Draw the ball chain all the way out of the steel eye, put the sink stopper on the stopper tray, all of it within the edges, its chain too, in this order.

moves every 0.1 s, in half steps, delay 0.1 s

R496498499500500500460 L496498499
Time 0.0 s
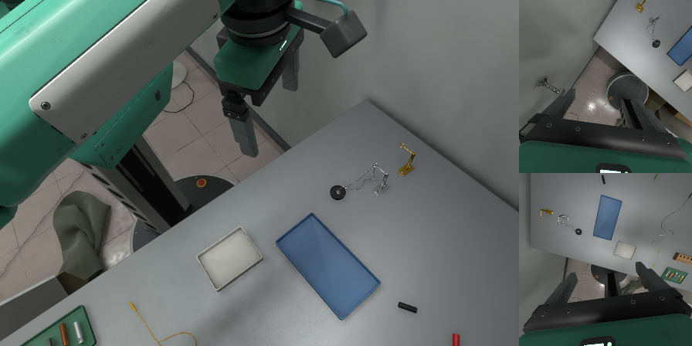C558 R493581321500600500455500411110e428539256 L516589422500600499454499411110e467529500

R499506502500498500460
R504518505500494500460
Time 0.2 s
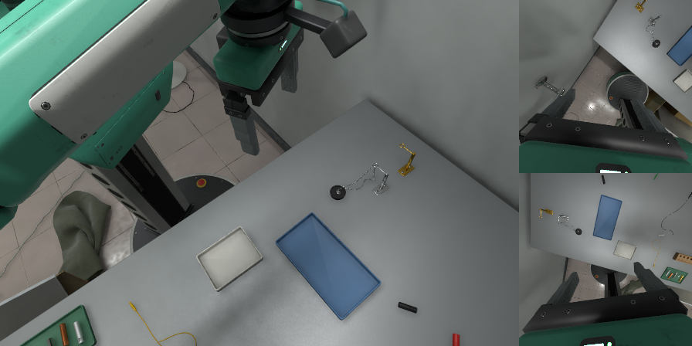C558 R493581322499600500456500410082e428539256 L516589422500600499454499411110e467529500

R513540510500488500480 L498498499
R522564517500482500500
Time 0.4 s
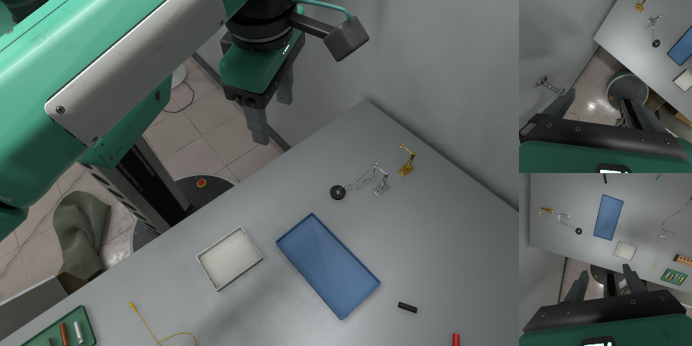C558 R495587323499600500461500408062e431541256 L516589422500600499454499411110e467529500

R530582523500476500500e542540511
R532592527501474498500e546544515
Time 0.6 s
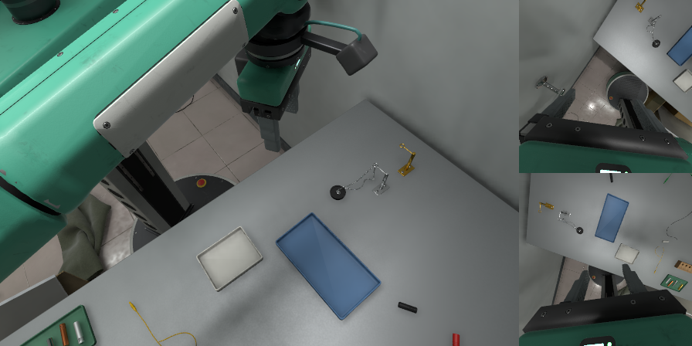C558 R498594325499600500468500405062e435545257 L517589422500600499454499411110e467529500

R534596528501474498500e546550515
R532596527498472499500
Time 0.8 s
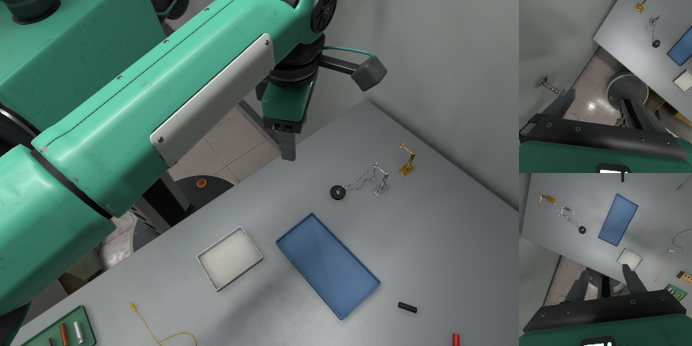C558 R502605328499600500477500403062e440550259 L517589422500600499454499411110e467529500

R533596525498472499500
R535596527501472498500
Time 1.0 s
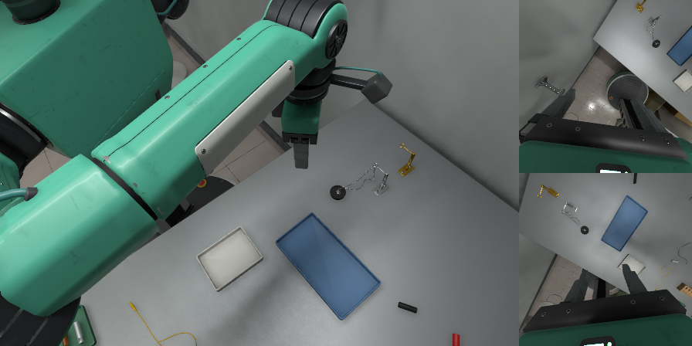C558 R506615331499600499488499401062e445556261 L517589422500600499454499411110e467529500

R534596528501472498500
R534596528501472498500e540556530
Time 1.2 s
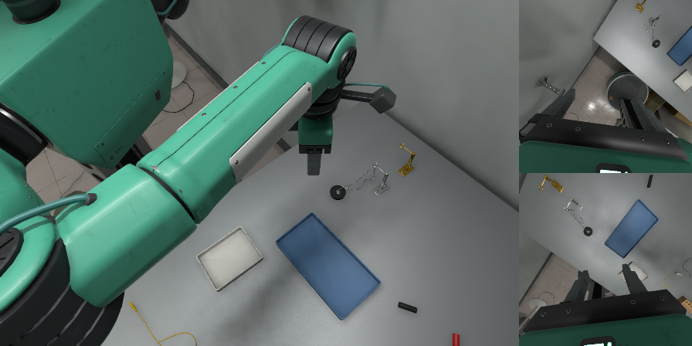C558 R510626334499600500498500400062e450563264 L517589422500600499454499411110e467529500

R534596528501472498500e539554535
R535594527498472499500
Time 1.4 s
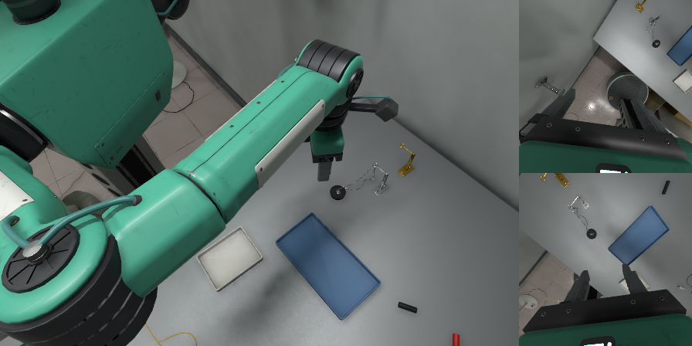C558 R514637337499600500509500400062e454569267 L517589422500600499454499411110e467529500

R535594527498472499500
R534596528501472498500
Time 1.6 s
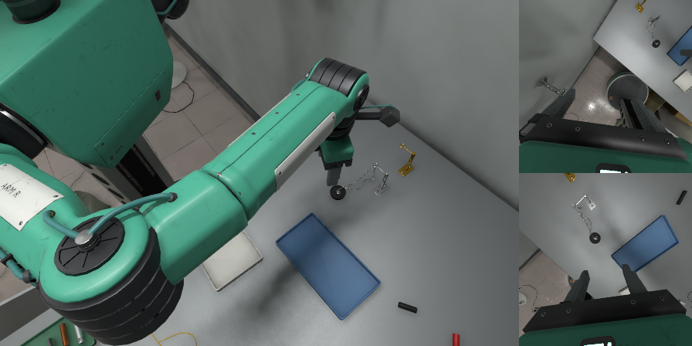C558 R518647340499600500519500402062e458575271 L517589422500600499454499411110e467529500

R532592527501474498500
R530586523500476497500
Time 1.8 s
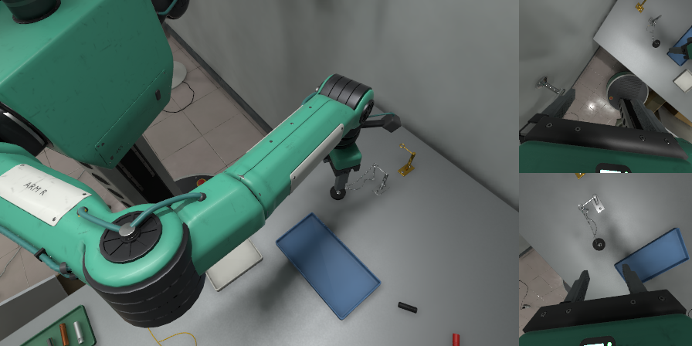C558 R523660344499600500531500405062e461582276 L517589422500600499454499411110e467529500

R524566518500482497500
R514542511501488498500
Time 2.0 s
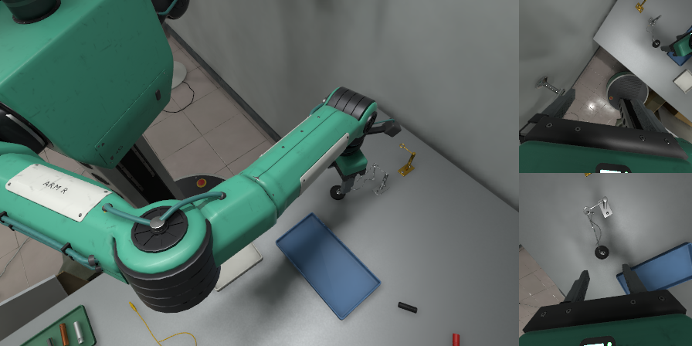C558 R525665346500600500536500407062e463587279 L517589422500600499454499411110e467529500

R506520505501492498500
R502506501
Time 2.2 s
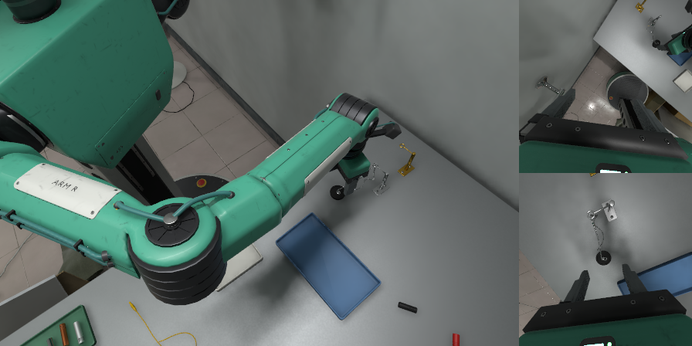C558 R526668346500600500539501408062e464590281 L517589422500600499454499411110e467529500

hold
hold
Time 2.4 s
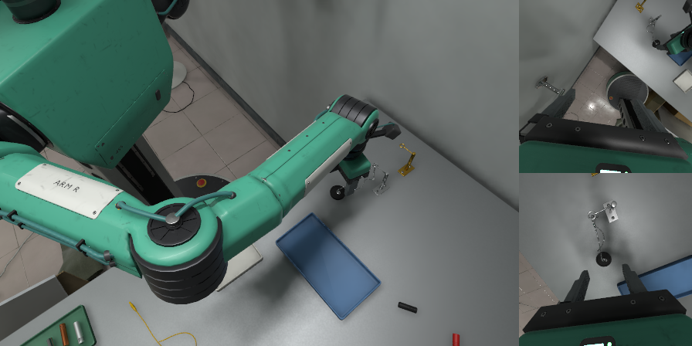C558 R526668347500600500539500408062e464590281 L517589422500600499454499411110e467529500

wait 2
R497498498
R494496498
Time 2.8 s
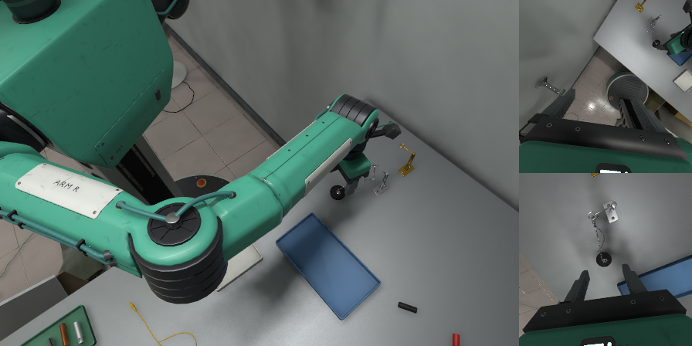C558 R526668347500600500539500408062e464590281 L517589422500600499454499411110e467529500

hold
hold
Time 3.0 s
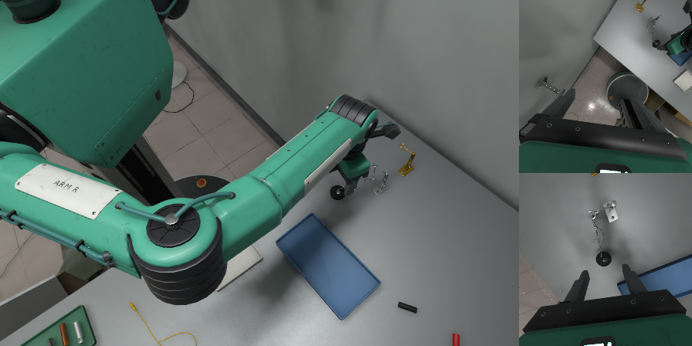C558 R526668346500600500539500408062e464589280 L517589422500600499454499411110e467529500

hold
R498506499
R499518502
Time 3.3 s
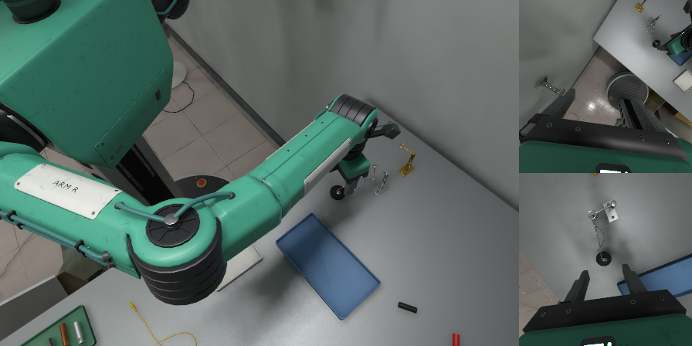C558 R526669346500600500539500408062e464590280 L517589422500600499454499411110e467529500

R499536504
R499552504
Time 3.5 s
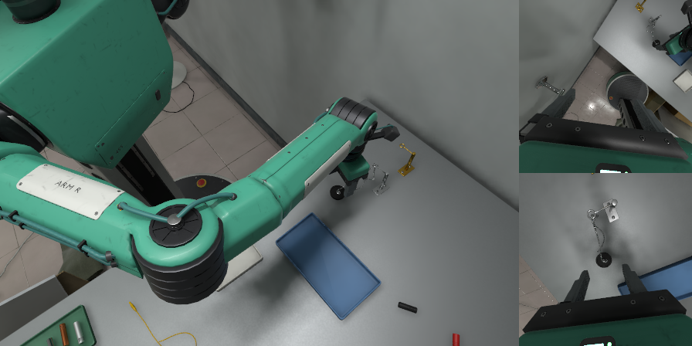C558 R526672347500600500539500408062e464592281 L517589422500600499454499411110e467529500

R498562503499500502500
R497558500
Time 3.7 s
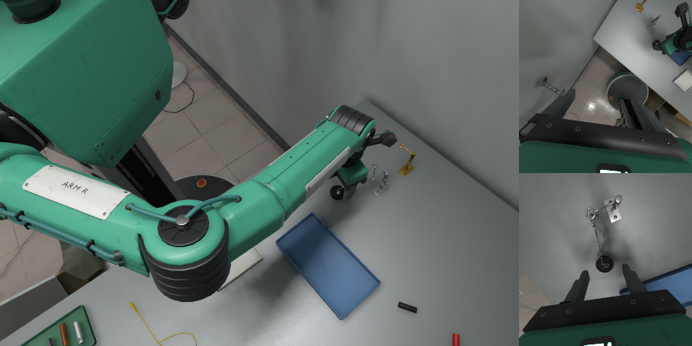C558 R526679347499600500539500408062e465596283 L517589422500600499454499411110e467529500

R497542500
R496526499
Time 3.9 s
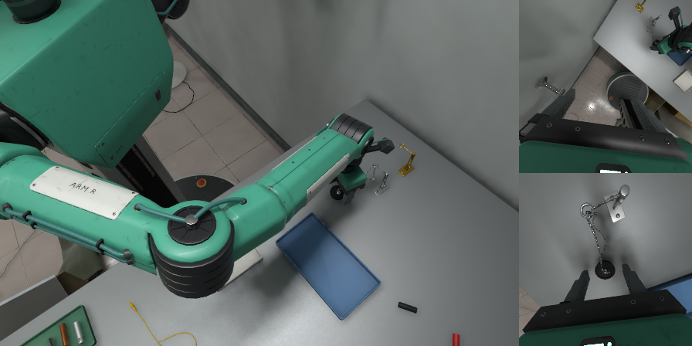C558 R526684347499600500539500408062e465599284 L517589422500600499454499411110e467529500

R496510499
hold
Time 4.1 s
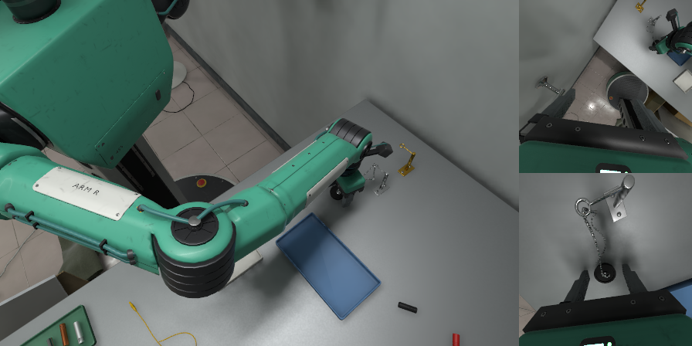C558 R526686347499600500539500408062e465600284 L517589422500600499454499411110e467529500

hold
R500498500498502499468
hold
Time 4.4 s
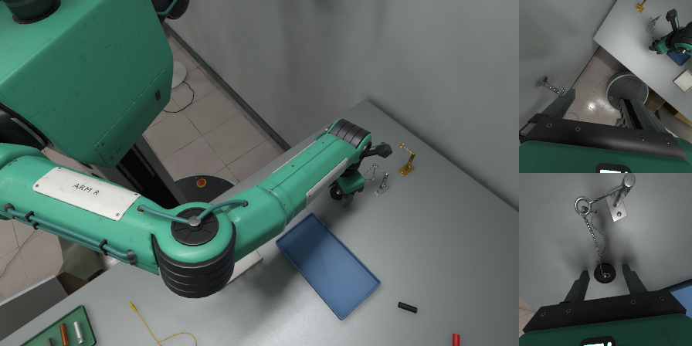C558 R526686347499600500539500408062e465600285 L517589422500600499454499411110e467529500

hold
hold
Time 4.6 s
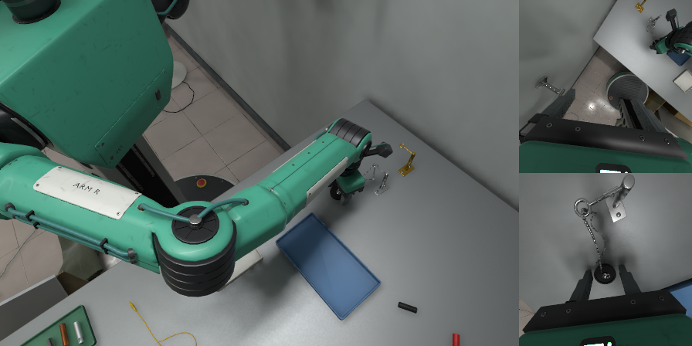C558 R526686348500600499538499408038e465600285 L517589422500600499454499411110e467529500

hold
hold
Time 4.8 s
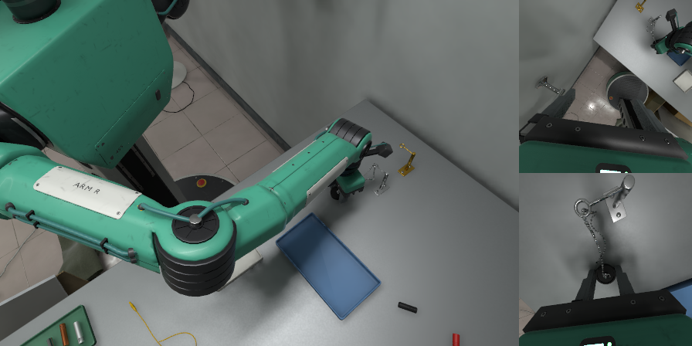C558 R526686347500600499538499408036e465600285 L517589422500600499454499411110e467529500

R496492499
R496480499501500498492
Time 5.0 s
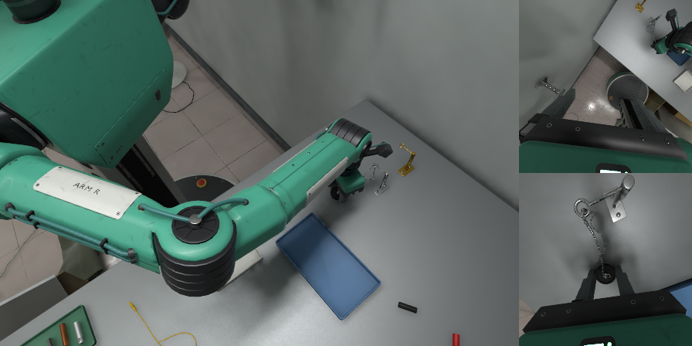C558 R526686347500600499538499408036e465600285 L517589422500600499454499411110e467529500

R500460500
R503438500e503462500
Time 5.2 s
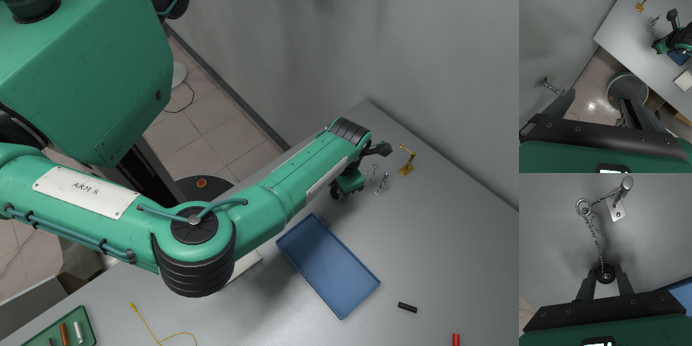C558 R526683348500600500538499408035e465598284 L517589422500600499454499411110e467529500

R509418502
R520402507
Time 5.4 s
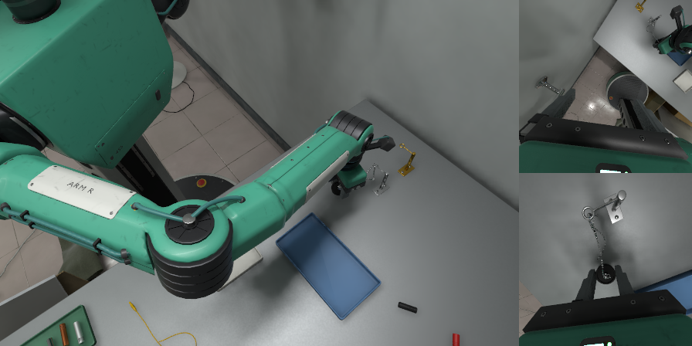C558 R527676348500600499538499408035e465592283 L517589422500600499454499411110e467529500

R530396510
R537394511
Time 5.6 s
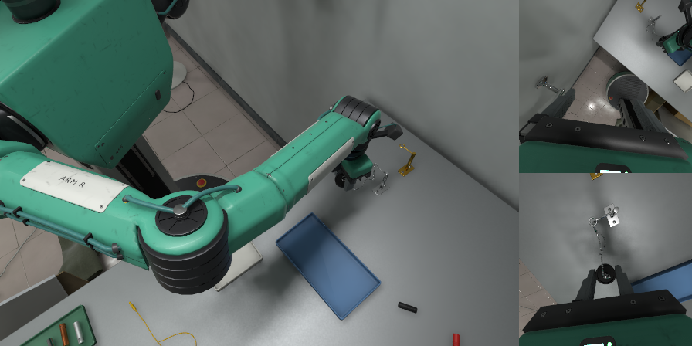C558 R530665348500600500539499408035e466587285 L516589422500600499454499411110e467529500

R540392513
R540392513
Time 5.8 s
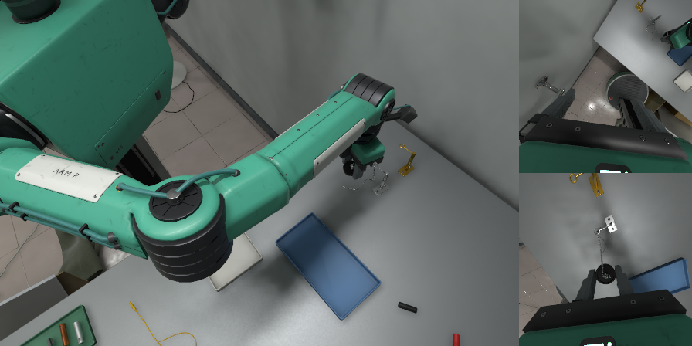C558 R534654350500600500538500408035e467582289 L517589422500600499454499411110e467529500

R536392512500500500500
R531394509
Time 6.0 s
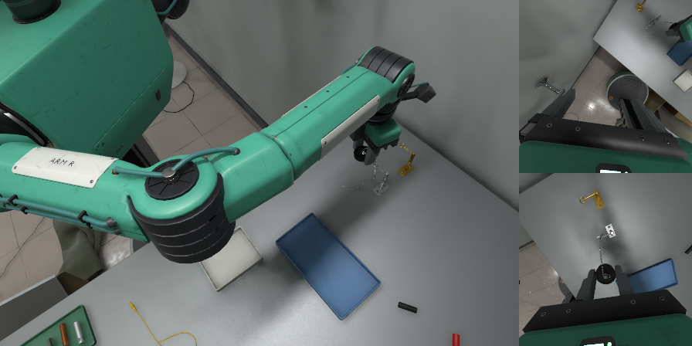C558 R539642351500600500539500408035e467577293 L517589422500600499454499411110e467529500

R521396506
R512394504
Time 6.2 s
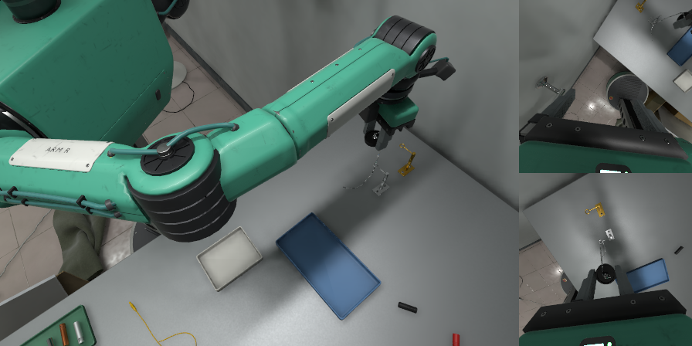C558 R542631352500600500539500408035e468572297 L517589422500600499454499411110e467529500

R504392501
R497394500
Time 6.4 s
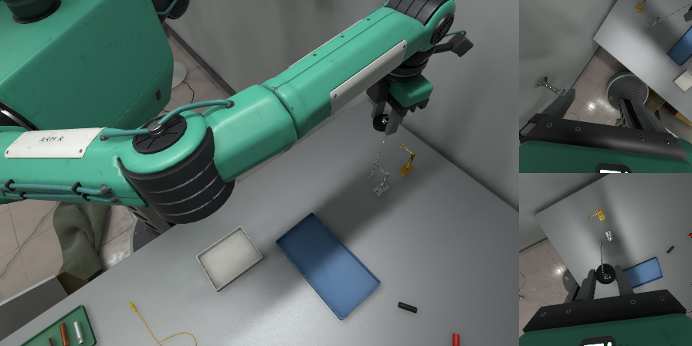C558 R544620352500600500539500408035e467567299 L517589422500600499454499411110e467529500

R496398499
R496410499
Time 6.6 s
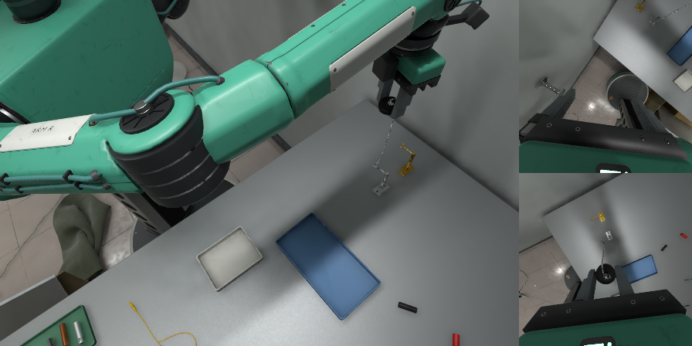C558 R544609353500600499539500408035e466562302 L517589422500600499454499411110e467529500

R497430500
R497454498
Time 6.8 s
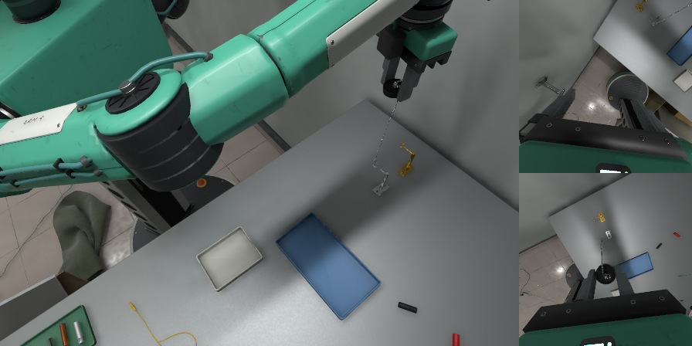C558 R544598353500600500539500408035e465558304 L516589422500600499454499411110e467529500

R497474498
hold
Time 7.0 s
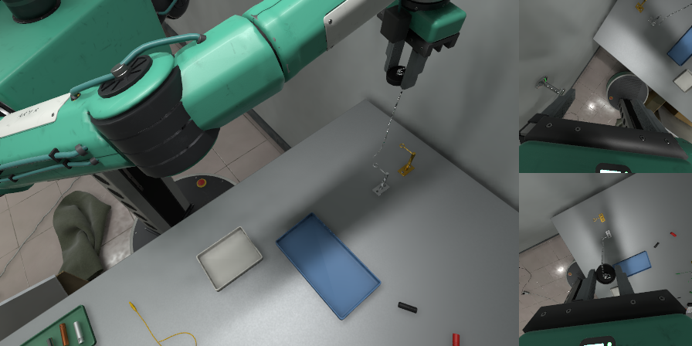C558 R544596353500600499539499408035e465557305 L517589422500600499454499411110e467529500

hold
hold
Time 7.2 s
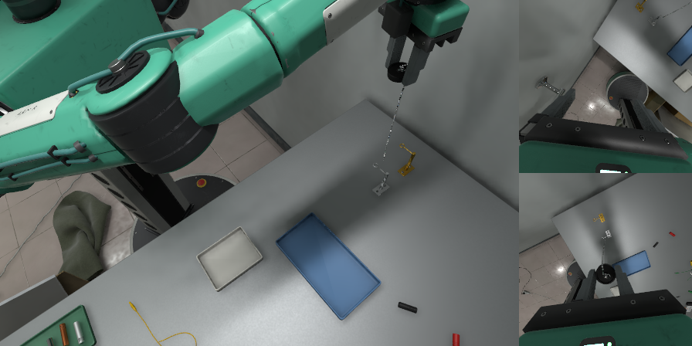C558 R544595353500600499539500408035e465557305 L517589422500600499454499411110e467529500

R496498499
hold
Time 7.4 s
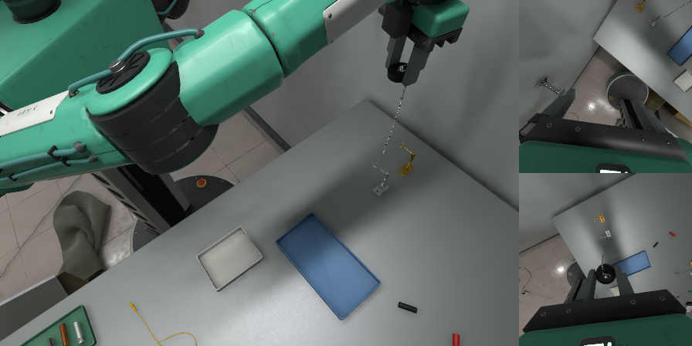C558 R544595353500600499539499408035e465557305 L517589422500600499454499411110e467529500

hold
hold
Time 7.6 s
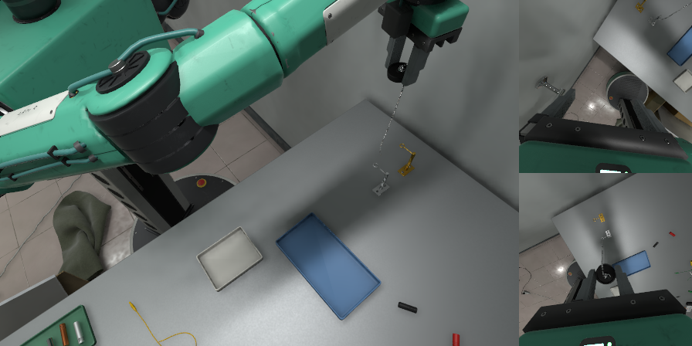C558 R544595353500600499539499408035e465557305 L517589422500600499454499411110e467529500

hold
R494498498
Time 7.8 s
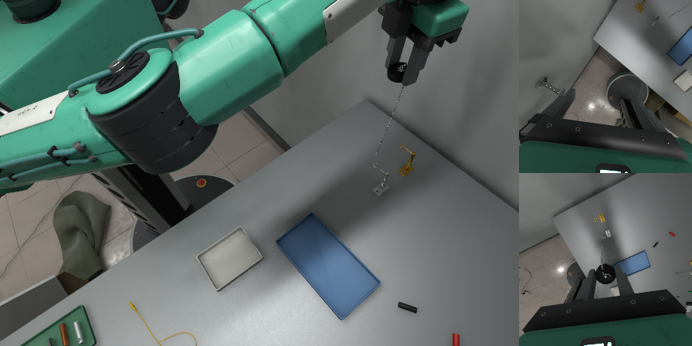C558 R544595353500600499539499408035e465557305 L517589422500600499454499411110e467529500

R491498496
R485498493
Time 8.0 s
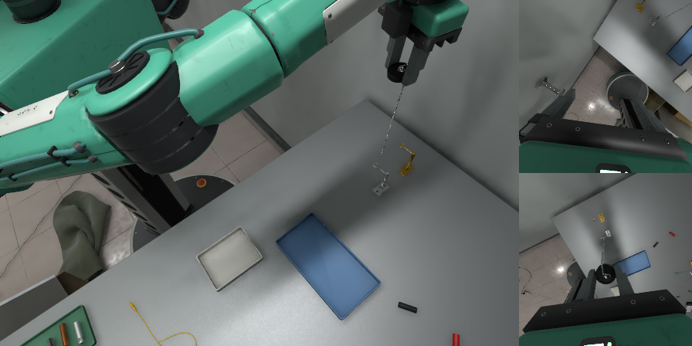C558 R543595353500600499539499408035e465557304 L517589422500600499454499411110e467529500

R475498486e494494475
R466498482e488490463
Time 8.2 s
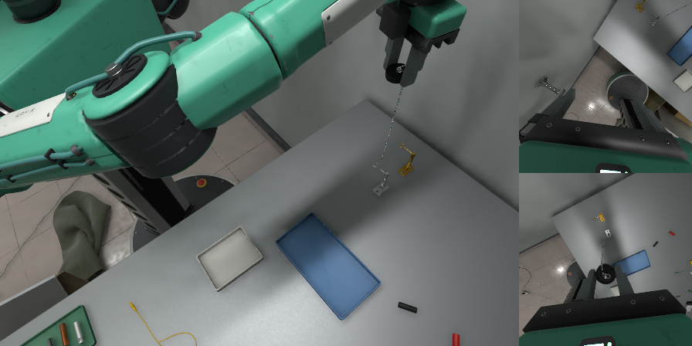C558 R542595352500600499539499408035e464556301 L517589422500600499454499411110e467529500

R454498475502500501500e484490448
R443498472
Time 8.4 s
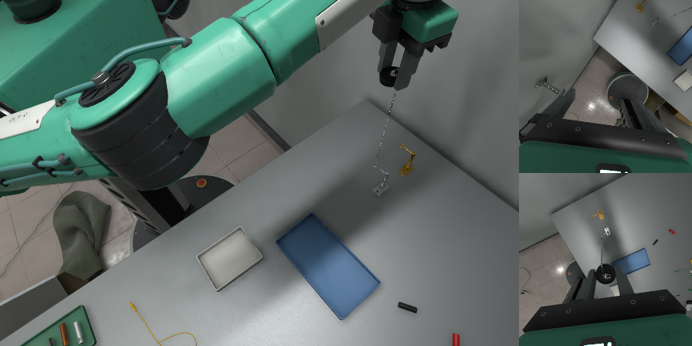C558 R538595350500600499539499408035e462554295 L517589422500600499454499411110e467529500

R433498466
R422498461
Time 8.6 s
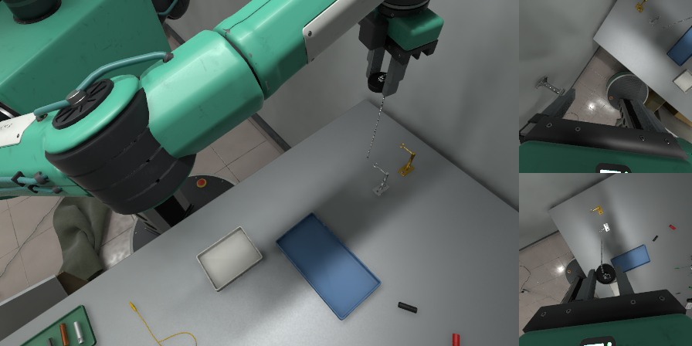C558 R532596347500600500539500408035e459553287 L517589422500600499454499411110e467529500

R412496453
R405496450502500501500
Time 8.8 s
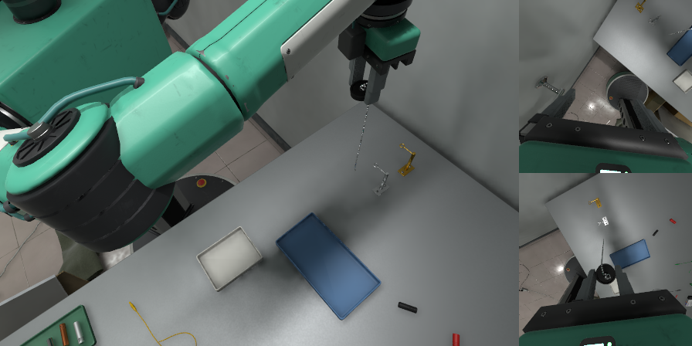C558 R523596342500600500539500408035e454552277 L517589422500600499454499411110e467529500

R402498448
R402498448e442494421
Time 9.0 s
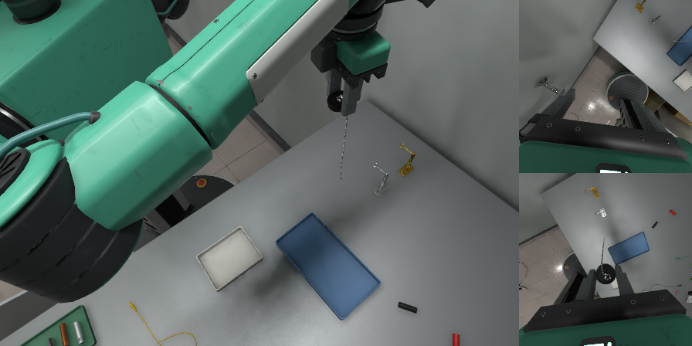C558 R511595336501600500539500408035e448552267 L516589422500600499454499411110e467529500

R400496449e439494426
R399496448e436498429
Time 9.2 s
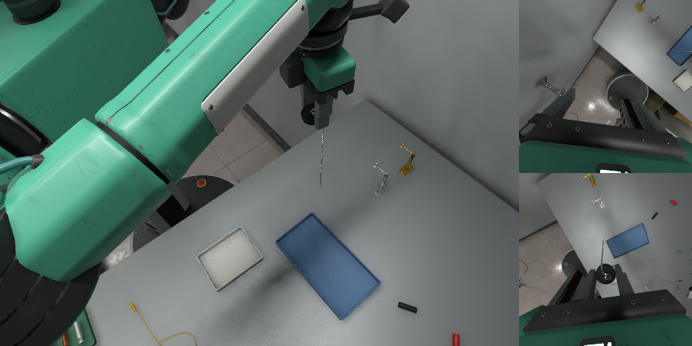C558 R503595332501600500539500408035e441551259 L517589422500600499454499411110e467529500

R400498446e433502429
R402498448e431504435
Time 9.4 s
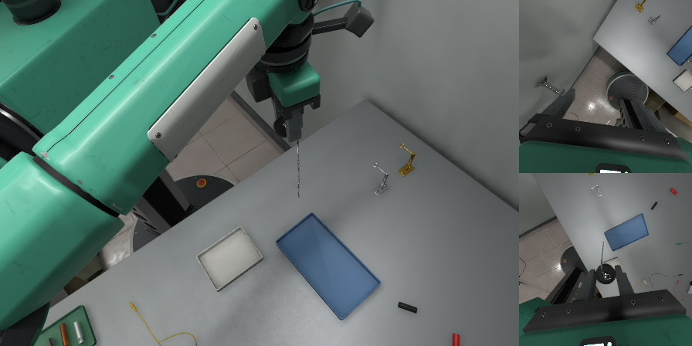C558 R492595326501600500539500408035e433551251 L517589422500600499454499411110e467529500

R403498449e430506439
R406498451e430510444
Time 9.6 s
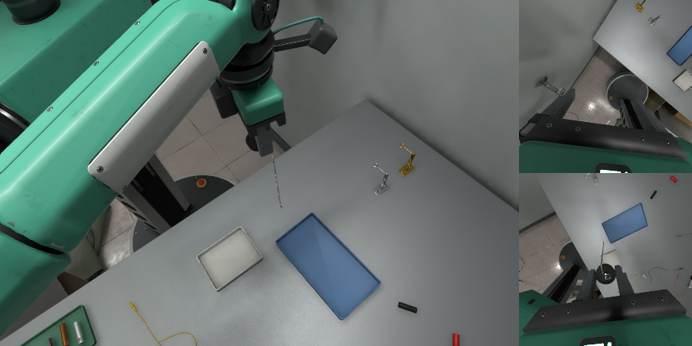C558 R482595321501600500539500408035e425552245 L516589422500600499454499411110e467529500

R417496454e432510451
R425498460e437510460
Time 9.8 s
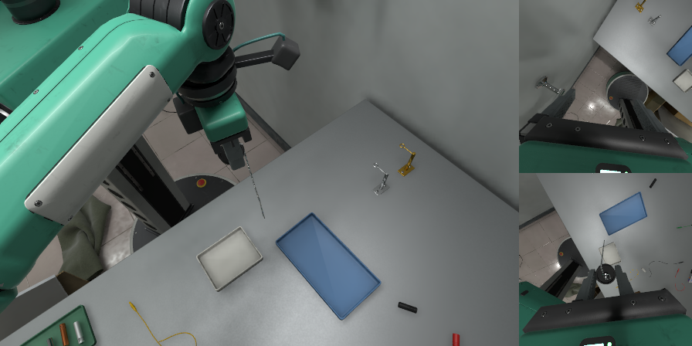C558 R472595316501600500539500408035e417553239 L516589422500600499454499411110e467529500

R437502467e447510467
R448508473
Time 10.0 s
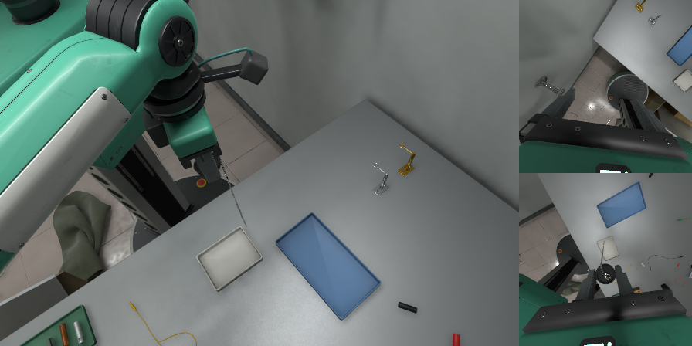C558 R465596312500600500539500408035e411554236 L516589422500600499454499411110e467529500

R460522480
R471542485
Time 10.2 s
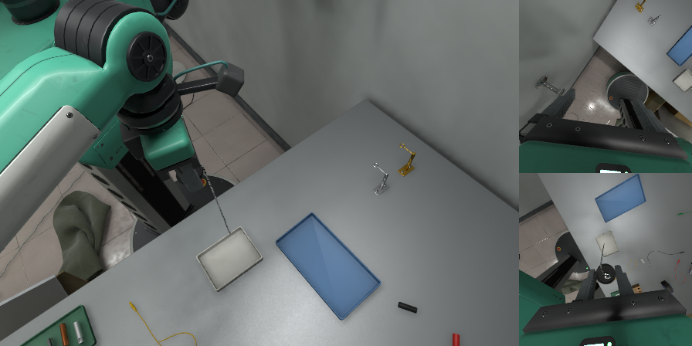C558 R460597309500600500539500408035e407555233 L516589422500600499454499411110e467529500

R483566489
R489584494e498538486
